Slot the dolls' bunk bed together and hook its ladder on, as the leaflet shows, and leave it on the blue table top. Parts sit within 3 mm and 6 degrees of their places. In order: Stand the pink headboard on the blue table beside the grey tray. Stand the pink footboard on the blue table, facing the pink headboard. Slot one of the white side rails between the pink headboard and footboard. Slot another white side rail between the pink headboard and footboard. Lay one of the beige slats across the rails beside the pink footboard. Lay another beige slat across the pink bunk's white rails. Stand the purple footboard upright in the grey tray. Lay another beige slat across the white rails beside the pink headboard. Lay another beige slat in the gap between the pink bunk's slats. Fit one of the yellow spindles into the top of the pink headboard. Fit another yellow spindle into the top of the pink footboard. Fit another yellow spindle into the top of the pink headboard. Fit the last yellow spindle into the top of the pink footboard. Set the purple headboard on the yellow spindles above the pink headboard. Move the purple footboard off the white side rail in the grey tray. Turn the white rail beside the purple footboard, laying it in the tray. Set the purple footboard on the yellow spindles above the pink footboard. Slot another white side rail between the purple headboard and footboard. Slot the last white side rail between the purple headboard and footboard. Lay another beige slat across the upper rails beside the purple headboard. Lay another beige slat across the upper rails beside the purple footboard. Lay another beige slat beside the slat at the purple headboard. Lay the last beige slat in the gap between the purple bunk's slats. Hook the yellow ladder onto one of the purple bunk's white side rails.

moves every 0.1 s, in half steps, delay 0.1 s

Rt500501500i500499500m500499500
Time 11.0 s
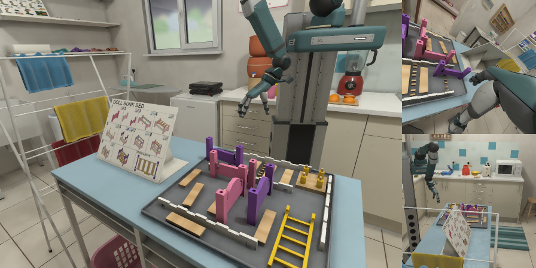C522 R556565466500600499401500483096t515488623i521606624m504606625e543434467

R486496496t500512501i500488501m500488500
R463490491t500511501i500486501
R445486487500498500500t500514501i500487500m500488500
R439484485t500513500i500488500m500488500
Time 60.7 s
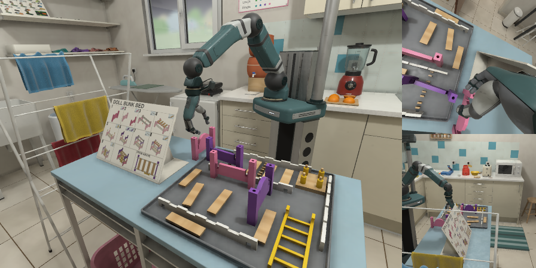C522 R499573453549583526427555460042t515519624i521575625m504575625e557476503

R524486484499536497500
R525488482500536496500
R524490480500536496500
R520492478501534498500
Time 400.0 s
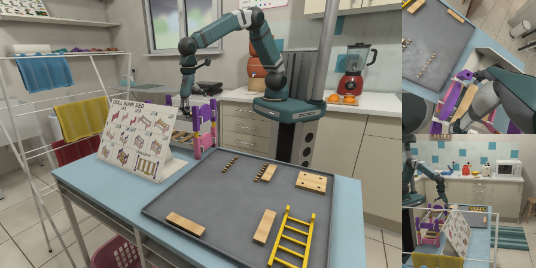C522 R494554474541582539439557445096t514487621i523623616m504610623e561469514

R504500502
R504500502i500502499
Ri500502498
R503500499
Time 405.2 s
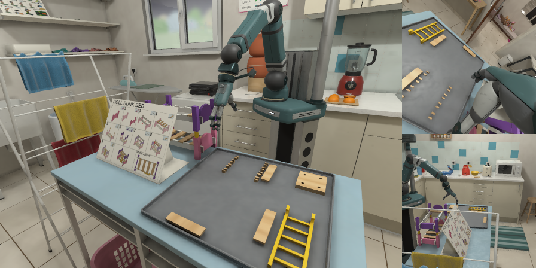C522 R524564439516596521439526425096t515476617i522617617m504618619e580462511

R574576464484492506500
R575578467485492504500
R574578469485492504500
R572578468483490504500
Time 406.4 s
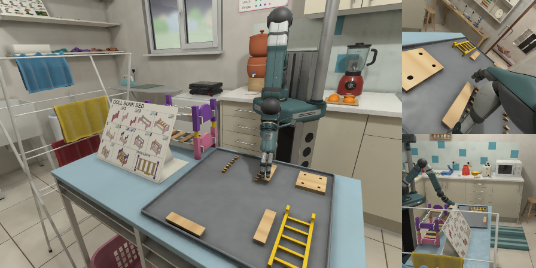C522 R561605420508600495452499412096t515476617i522617617m504618619e582474487

hold
R503516499
R503530499
R501530498500500500500
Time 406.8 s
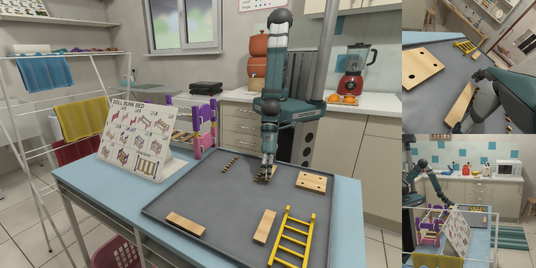C522 R562608420508600495453499412096t515476617i522617617m504618619e581475485

R500520500
R500510500
hold
hold
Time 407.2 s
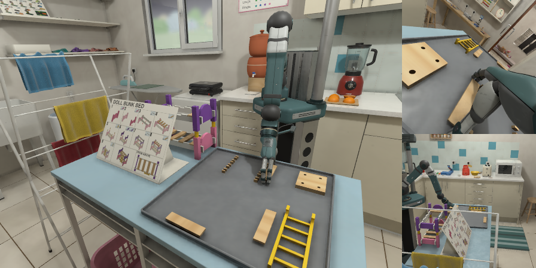C522 R562612420508600494453499412096t515476617i522617617m504618619e580479482

hold
Rt500503501i500495503m500495503
Rt500505503
Rt500505503i500495503m500495503
Rt500502501i499500500m500499500
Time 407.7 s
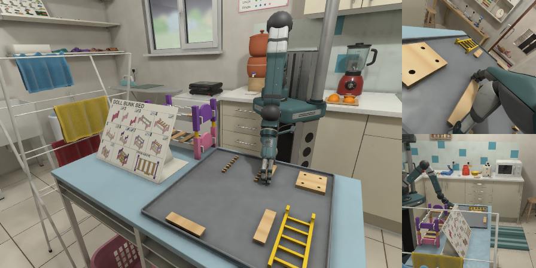C522 R562611420508600494453499412096t515478618i522614619m504615621e580479482

Ri499498501m500499500
Rt500506502i500495502m500498500
Rt500508502i500493502m500497500
Rm500497501
Rt500509503i500492503m500496502
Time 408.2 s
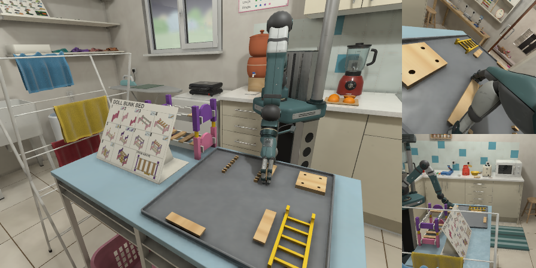C522 R562611420508600494453499412096t515480619i521613620m504613621e580479482

Rm500496502
hold
Rt500507502i501502498
hold
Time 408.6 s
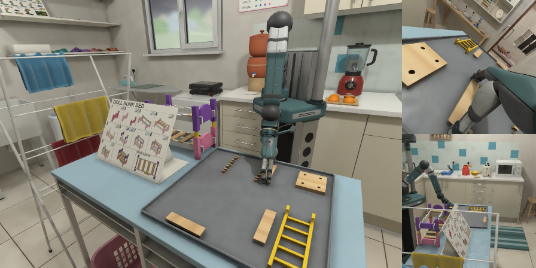C522 R562611420508600494453498412096t515481619i522613620m504612622e580479482

Ri502502498
Ri502506497m500494501
Rt499504501
Ri501506497
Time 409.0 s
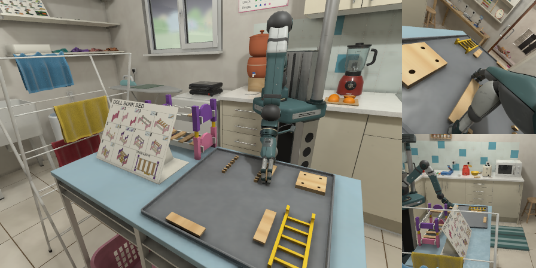C522 R562611420508600494453499412096t516484620i524619616m504614621e580479482

Ri500505497
hold
hold
hold
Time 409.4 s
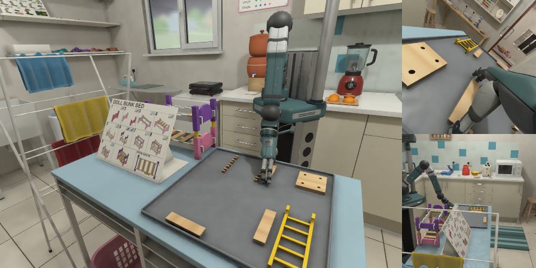C522 R562611420508600494453499412096t515483619i524625613m504614621e580479482

R502476501
R499446502
R492424508499500502500
R482414516500500504500
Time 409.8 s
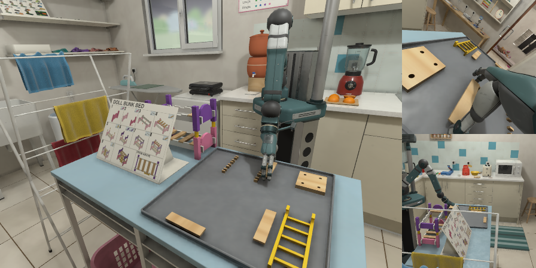C522 R562606420508600494453499412096t515482619i524625613m504614621e582475486

R465418531501500507500
R450424546502500512500
R441430553503500514500
R437436556504500515500
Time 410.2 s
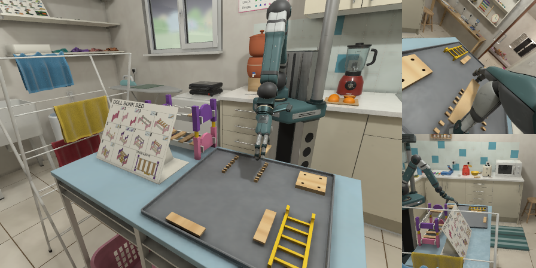C522 R555588427502600494453496412096t515482619i524625613m504614621e585464502

R434438557504500515500
R432438558504502517500
R431438560506502516500
R431438560508502517500
